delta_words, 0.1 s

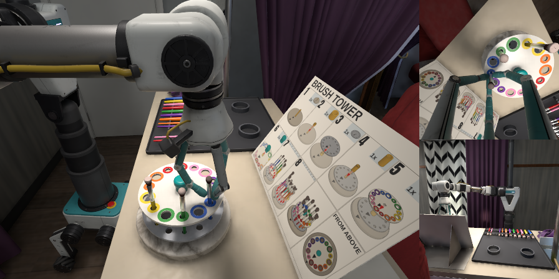R 5 341 319, 7 100 4, -42 -1 91, 6, tips 0 -6 199, 14 8 199, -5 3 199. Base. Camera 466, 0 56 83, 100 0 0

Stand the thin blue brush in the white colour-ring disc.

R up 1 open 4t500499500i502501500m498501500 B500500500
